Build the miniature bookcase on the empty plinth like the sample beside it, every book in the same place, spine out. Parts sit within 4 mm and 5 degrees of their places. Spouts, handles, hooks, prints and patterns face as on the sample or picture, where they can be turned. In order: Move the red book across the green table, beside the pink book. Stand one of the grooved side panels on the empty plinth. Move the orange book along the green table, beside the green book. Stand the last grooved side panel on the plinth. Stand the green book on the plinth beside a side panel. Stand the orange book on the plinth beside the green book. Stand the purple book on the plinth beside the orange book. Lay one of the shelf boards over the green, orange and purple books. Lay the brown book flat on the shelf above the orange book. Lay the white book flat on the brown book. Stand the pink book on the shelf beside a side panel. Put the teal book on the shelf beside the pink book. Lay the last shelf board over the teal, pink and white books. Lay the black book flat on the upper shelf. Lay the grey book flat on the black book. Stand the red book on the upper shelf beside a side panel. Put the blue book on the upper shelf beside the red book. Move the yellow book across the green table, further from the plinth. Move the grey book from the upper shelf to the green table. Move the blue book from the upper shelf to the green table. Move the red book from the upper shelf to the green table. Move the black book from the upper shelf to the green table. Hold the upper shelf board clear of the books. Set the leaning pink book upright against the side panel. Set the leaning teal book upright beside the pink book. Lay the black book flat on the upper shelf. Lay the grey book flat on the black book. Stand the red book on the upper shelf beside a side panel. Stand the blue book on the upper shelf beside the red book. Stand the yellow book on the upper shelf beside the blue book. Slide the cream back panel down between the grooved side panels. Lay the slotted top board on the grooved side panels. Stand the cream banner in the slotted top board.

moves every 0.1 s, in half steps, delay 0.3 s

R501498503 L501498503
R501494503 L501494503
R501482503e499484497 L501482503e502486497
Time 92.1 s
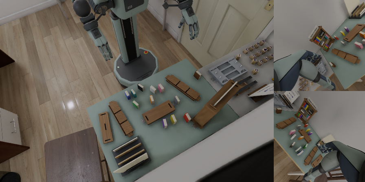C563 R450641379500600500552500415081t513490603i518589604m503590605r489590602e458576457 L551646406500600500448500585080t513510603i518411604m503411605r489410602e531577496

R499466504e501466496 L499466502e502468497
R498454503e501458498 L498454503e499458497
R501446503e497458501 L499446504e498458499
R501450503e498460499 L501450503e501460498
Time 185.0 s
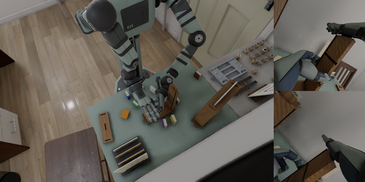C563 R500673310522588458541453422025t547588562i522620581m503629585r485622582e466576352 L498691317412508453453506588052t514492606i517427606m502428608r492464547e567660406

hold
hold
hold
hold
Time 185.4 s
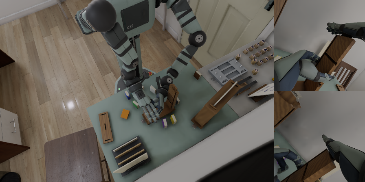C563 R500673310522588458541453422025t547588562i522620581m503629585r485622582e466576353 L498691317412508453453506588052t514492606i517427606m502428608r492464547e567660405

hold
hold
R496508500
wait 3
R498504504
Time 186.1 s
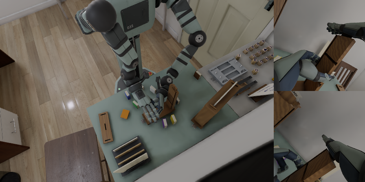C563 R500673310522588458541452422025t547588562i522620581m503629585r485622582e466576352 L498691317412509453453506588052t514492606i517427606m502428608r492464547e567659405

R498494504
R497482501
R493472501501498498500
R484468501504498500500
R459482497512498504500
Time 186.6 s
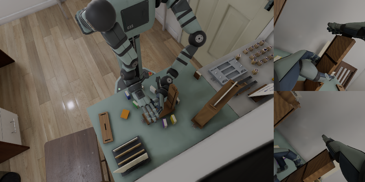C563 R500673310521588458541453422025t547588562i522620581m503629585r485622582e466575353 L498691317412508453453506588052t514492606i517427606m502428608r492464547e567660405

R437496492518496505500
R424508490522488505500
R420516490525482504500
R413522489528476503500
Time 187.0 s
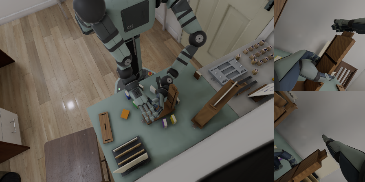C563 R495668309521590462542457421025t547588562i522620581m503629585r485622582e457568355 L498691317412508453453506588052t514492606i517427606m502428608r492464547e567659406

R404534490529464504500
R396546491532452503500
R398552492535448502500
R406550494532452503500
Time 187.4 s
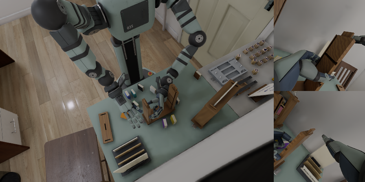C563 R477671307521596482553473420025t547588562i522620581m503629585r485622582e428568349 L498691316412509453453506588052t514492606i517427606m502428608r492464547e567659406

R425542497526460502500
R444534500521468502500
R463522501515478501500
R481510501506488501500
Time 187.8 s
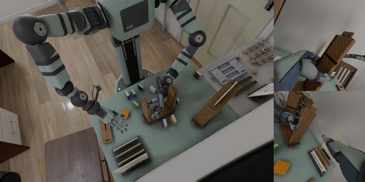C563 R457681305520598509577490437025t547588562i522620581m503629585r485622582e410579345 L498691316412509452453506588052t514492606i517427606m502428608r492464547e567659406

R494502503502496501500
hold
hold
hold
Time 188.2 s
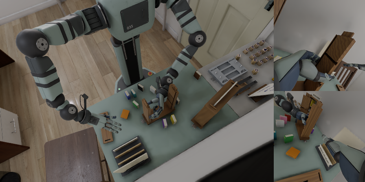C563 R445687305515595526589499454025t547588562i522620581m503629585r485622582e407587342 L498691316412509453453506588052t514492606i517427606m502428608r492464547e567659406

hold
hold
R503498504
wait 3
Rt506496503i499498504m500496504
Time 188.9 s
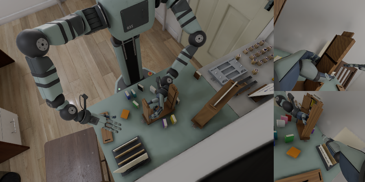C563 R445687305515595526589499454025t547588562i522620581m503629585r485622582e407587342 L498691316412509453453506588052t514492606i517427606m502428608r492464547e567659406

Rt518477514i496489511m499474517r500487510
Rt515452530i493482516m500431514r502449519
Rt491430538i492476517m502415481r505419496
Rt453421529i494480512m502435463r506428464
Rt455445516i497485508r501460459
Rt466469502m501495485r500490473
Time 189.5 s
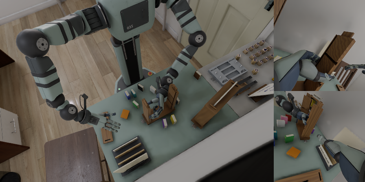C563 R445687305515595526589499454024t562569575i519611591m503601603r485606594e407587342 L498691316412509453453506588052t514492606i517427606m502428608r492464547e567659406

Rt487487497m500499494r501499493
Rt493494498m500500496r501500496
Rt496501500i500499500 Lt499489499i500504500m500507499
Rt498507501i500496502 Lt499495500i500501500m500503500
